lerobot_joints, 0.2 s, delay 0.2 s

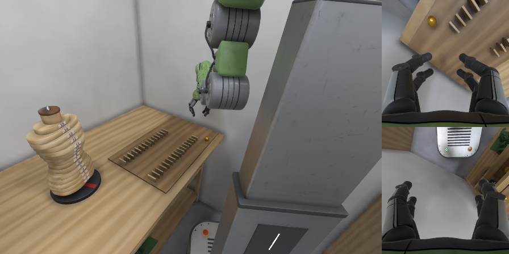R joints -17 -68 70 106 127 139 54, 261 -142 200, 0 0 -100, 0 100 0, 126, tips 18 -74 147, 18 74 147, -18 74 147, -18 -74 147. L joints 6 -22 77 42 41 -121 -41, 482 242 153, -1 1 -100, -23 97 1, 52, tips 19 34 147, 18 -34 147, -18 -34 146, -18 34 147. Torso joints 796. Base. Camera -459 277 637, 85 0 -53, 5 -100 8
{"right_j1.pos": -17.2, "right_j2.pos": -67.6, "right_j3.pos": 69.9, "right_j4.pos": 105.9, "right_j5.pos": 127.1, "right_j6.pos": 138.6, "right_j7.pos": 54.3, "right_grip.pos": 100, "right_thumb_x.pos": 18.4, "right_thumb_y.pos": -73.8, "right_thumb_z.pos": 146.7, "right_index_x.pos": 18.4, "right_index_y.pos": 73.7, "right_index_z.pos": 146.7, "right_middle_x.pos": -18.4, "right_middle_y.pos": 73.7, "right_middle_z.pos": 146.7, "right_ring_x.pos": -18.4, "right_ring_y.pos": -73.7, "right_ring_z.pos": 146.7, "left_j1.pos": 6.0, "left_j2.pos": -21.5, "left_j3.pos": 77.0, "left_j4.pos": 42.2, "left_j5.pos": 41.0, "left_j6.pos": -121.1, "left_j7.pos": -41.0, "left_grip.pos": 41, "left_thumb_x.pos": 18.8, "left_thumb_y.pos": 33.8, "left_thumb_z.pos": 146.9, "left_index_x.pos": 18.4, "left_index_y.pos": -34.1, "left_index_z.pos": 146.9, "left_middle_x.pos": -18.4, "left_middle_y.pos": -33.7, "left_middle_z.pos": 146.2, "left_ring_x.pos": -18.4, "left_ring_y.pos": 33.5, "left_ring_z.pos": 147.0, "t1.pos": 795.6, "forward.pos": 0.0, "left.pos": 0.0, "turn_left.pos": 0.0}

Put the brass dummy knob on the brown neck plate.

{"right_j1.pos": -17.1, "right_j2.pos": -67.6, "right_j3.pos": 69.8, "right_j4.pos": 105.9, "right_j5.pos": 127.1, "right_j6.pos": 138.6, "right_j7.pos": 54.3, "right_grip.pos": 100, "right_thumb_x.pos": 18.4, "right_thumb_y.pos": -73.8, "right_thumb_z.pos": 146.7, "right_index_x.pos": 18.4, "right_index_y.pos": 73.6, "right_index_z.pos": 146.7, "right_middle_x.pos": -18.4, "right_middle_y.pos": 73.6, "right_middle_z.pos": 146.7, "right_ring_x.pos": -18.4, "right_ring_y.pos": -73.6, "right_ring_z.pos": 146.7, "left_j1.pos": -1.8, "left_j2.pos": -34.1, "left_j3.pos": 72.1, "left_j4.pos": 51.9, "left_j5.pos": 35.1, "left_j6.pos": -109.6, "left_j7.pos": -48.6, "left_grip.pos": 41, "left_thumb_x.pos": 18.8, "left_thumb_y.pos": 33.8, "left_thumb_z.pos": 147.0, "left_index_x.pos": 18.4, "left_index_y.pos": -34.0, "left_index_z.pos": 147.0, "left_middle_x.pos": -18.4, "left_middle_y.pos": -34.0, "left_middle_z.pos": 146.2, "left_ring_x.pos": -18.4, "left_ring_y.pos": 33.4, "left_ring_z.pos": 147.0, "t1.pos": 795.6, "forward.pos": 0.0, "left.pos": 0.0, "turn_left.pos": 0.0}
